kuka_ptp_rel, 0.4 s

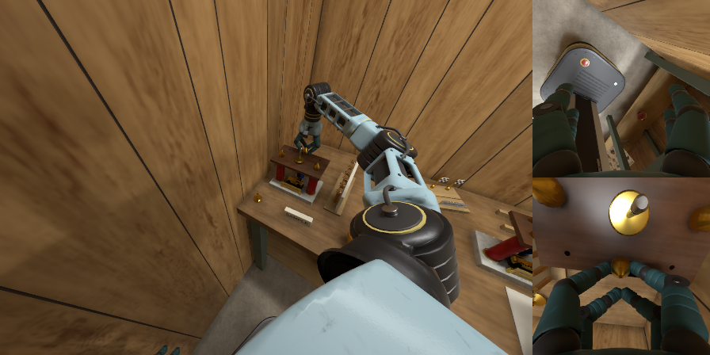R joints 54 70 -39 62 -108 99 141, 457 -593 932, 0 0 -100, 91 41 0, 17, tips 18 -17 130, 19 16 130, -19 6 127, -19 -5 127. L joints -42 12 0 132 -150 81 -40, 240 170 709, 11 -37 -92, 67 -65 34, 112, tips 19 66 131, 19 -66 131, -19 -66 131, -19 66 131. Torso joints 672. Base. Head -42 45. Camera 113 -57 1375, 53 -47 -71, -67 -74 0

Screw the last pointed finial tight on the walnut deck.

R: PTP_REL {A1 -1.00, A2 0.72, A3 0.52, A4 0.89, A5 0.55, A6 -0.22, A7 7.76}
R: GRIP(2.7)
